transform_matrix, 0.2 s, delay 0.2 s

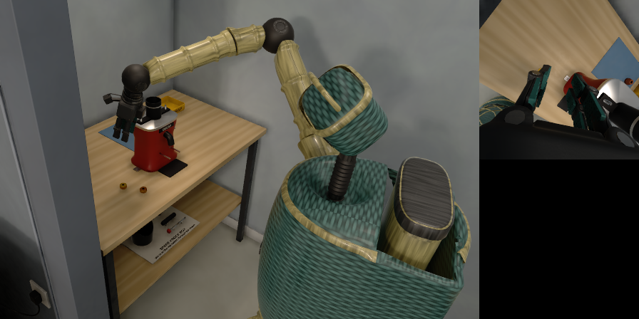R 784 -201 230, 30 -8 -95, 16 -98 13, 40. Base. Camera 58 810 991, 24 -79 -57, -93 -35 10
matrix: 0.939 0.163 0.303 0.784 0.194 -0.978 -0.077 -0.201 0.283 0.131 -0.950 0.230; gripper: 0.040
base: 0.000 0.000 0.000

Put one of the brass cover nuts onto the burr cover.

matrix: 0.934 0.346 0.087 0.783 0.349 -0.937 -0.025 -0.172 0.073 0.054 -0.996 0.121
